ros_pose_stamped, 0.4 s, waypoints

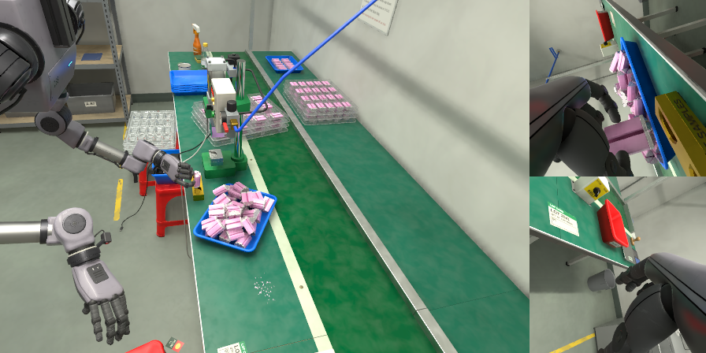R 190 -479 172, -19 -40 -89, 77 -62 12, 96, tips 15 -12 123, 26 105 124, 5 106 125, -16 106 122, -40 102 103. L 397 119 93, 93 5 -35, -10 99 -11, 22, tips 15 -20 109, 23 -71 110, 5 -45 63, -12 -42 56, -28 -39 51. Base. Camera 419 -916 912, 19 77 -61, 98 -17 8
right_pose: {position: {x: 0.1896, y: -0.4794, z: 0.1717}, orientation: {x: 0.884, y: 0.408, z: -0.175, w: 0.148}}
right_gripper: {position: 0.0960}
right_thumb: {thumb_x: 0.0150, thumb_y: -0.0121, thumb_z: 0.1231}
right_index: {index_x: 0.0259, index_y: 0.1054, index_z: 0.1244}
right_middle: {middle_x: 0.0050, middle_y: 0.1063, middle_z: 0.1253}
right_ring: {ring_x: -0.0161, ring_y: 0.1062, ring_z: 0.1217}
right_little: {little_x: -0.0397, little_y: 0.1020, little_z: 0.1032}
left_pose: {position: {x: 0.3968, y: 0.1188, z: 0.0926}, orientation: {x: -0.075, y: 0.819, z: -0.018, w: 0.568}}
left_gripper: {position: 0.0222}
left_thumb: {thumb_x: 0.0151, thumb_y: -0.0204, thumb_z: 0.1090}
left_index: {index_x: 0.0230, index_y: -0.0706, index_z: 0.1099}
left_middle: {middle_x: 0.0050, middle_y: -0.0446, middle_z: 0.0635}
left_ring: {ring_x: -0.0117, ring_y: -0.0419, ring_z: 0.0562}
left_little: {little_x: -0.0276, little_y: -0.0394, little_z: 0.0515}
base: {forward: 0.0000, left: 0.0000, turn_left: 0.000}

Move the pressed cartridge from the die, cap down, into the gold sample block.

right_pose: {position: {x: 0.1894, y: -0.4794, z: 0.1717}, orientation: {x: 0.884, y: 0.408, z: -0.175, w: 0.148}}
left_pose: {position: {x: 0.3970, y: 0.1190, z: 0.0896}, orientation: {x: -0.074, y: 0.820, z: -0.019, w: 0.567}}
left_gripper: {position: 0.0071}
left_thumb: {thumb_x: 0.0164, thumb_y: -0.0340, thumb_z: 0.1053}
left_index: {index_x: 0.0221, index_y: -0.0576, index_z: 0.1046}
left_middle: {middle_x: 0.0050, middle_y: -0.0447, middle_z: 0.0635}
left_ring: {ring_x: -0.0115, ring_y: -0.0412, ring_z: 0.0567}
left_little: {little_x: -0.0273, little_y: -0.0395, little_z: 0.0514}
